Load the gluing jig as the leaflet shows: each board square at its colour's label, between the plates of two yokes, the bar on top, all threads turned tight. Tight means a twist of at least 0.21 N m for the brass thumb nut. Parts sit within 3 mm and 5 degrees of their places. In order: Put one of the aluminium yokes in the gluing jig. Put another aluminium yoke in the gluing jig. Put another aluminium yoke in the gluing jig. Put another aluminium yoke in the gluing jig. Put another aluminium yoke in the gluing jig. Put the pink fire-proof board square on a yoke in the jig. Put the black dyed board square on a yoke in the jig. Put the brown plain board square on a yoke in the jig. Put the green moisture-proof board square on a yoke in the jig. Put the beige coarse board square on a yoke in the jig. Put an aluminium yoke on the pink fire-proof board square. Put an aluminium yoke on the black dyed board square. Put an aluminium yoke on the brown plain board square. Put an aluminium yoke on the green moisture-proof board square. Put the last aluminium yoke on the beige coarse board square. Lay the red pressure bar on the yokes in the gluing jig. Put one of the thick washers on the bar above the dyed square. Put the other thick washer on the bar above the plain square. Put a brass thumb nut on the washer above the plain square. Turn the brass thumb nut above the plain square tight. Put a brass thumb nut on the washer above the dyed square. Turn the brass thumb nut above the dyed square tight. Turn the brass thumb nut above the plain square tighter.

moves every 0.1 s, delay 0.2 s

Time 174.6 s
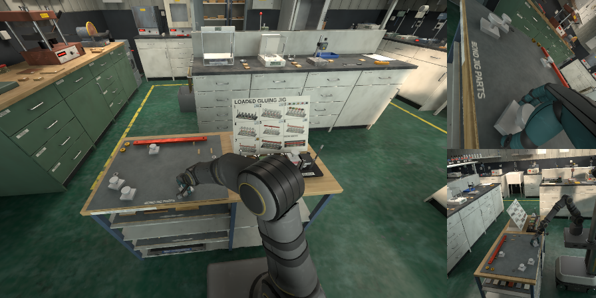C542 R457653359500600500432500574047t513508605i518568605m503568605e518558296

R504495501
R508487502t501518498i499489499m500493499
R521478504500501500500i499488499
R536472506500503500500
R552469508500505500500
R561470509500506500500
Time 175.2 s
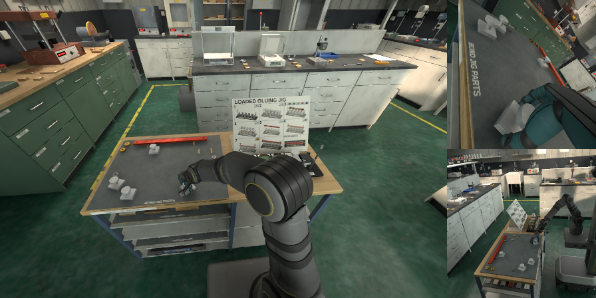C542 R462646356500600500434500575045t513510605i518567606m503567605e522554288

R566472509500507500500
R567474508500507500500
R568475508499508500500
R569476508499509500500
R569477509499509500500
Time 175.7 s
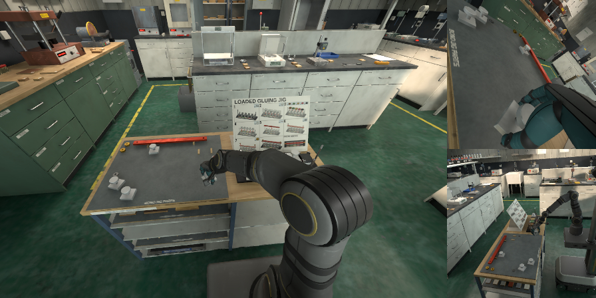C542 R488636364500600501441499581045t513510605i517567606m503567605e533551282

R569478510500510500500
R569479511500510500500
R569480513500510499500
R569481515500510499500
R569483516500511499500
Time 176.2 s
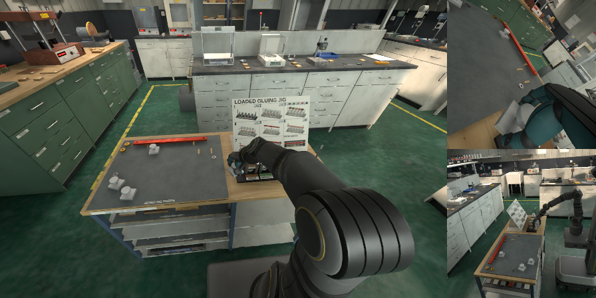C542 R516627368499600500452499588045t513510605i517567606m503567605e534549275

R569484518500511500500
R568485520500511500500
R568486522500510500500
R567488524500510500500
R567490525500510500500
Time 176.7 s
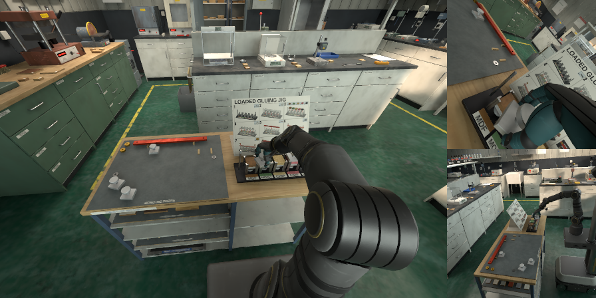C542 R544621375499600500466500594045t513510605i517567606m503567605e539550279

R567492527500510499500
R567494528500510499500
R567498528500509499500
R566503528500509500500t500518497i500489498m501494499
R565509527501508500500
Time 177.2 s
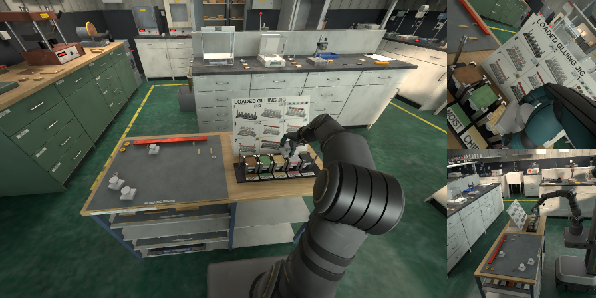C542 R571618386500600500479500598045t513510605i517567606m503567605e549555291

R561519524501507500500
R554531520501507499500
R541537515
R525537509
R511529504501501500500
